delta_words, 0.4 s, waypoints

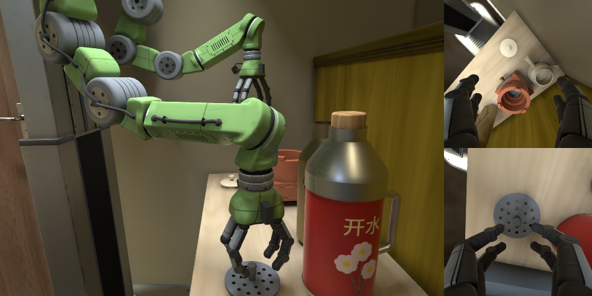R 52 324 428, 0 100 0, 96 0 27, 44, tips 19 -30 146, 18 30 147, -18 30 147, -18 -30 147. L 107 79 959, 0 100 0, 71 0 71, 126, tips 19 74 146, 18 -74 146, -18 -74 146, -18 74 146. Base. Camera 389, -1 24 97, 100 4 0

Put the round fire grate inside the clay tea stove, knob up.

R left 2 down 25 away 4 tipaway 0 close 31t500517500i500482500m500484500r500517500 L right 0 close 1t500500500i500500500m500500500r500500500 B500500500
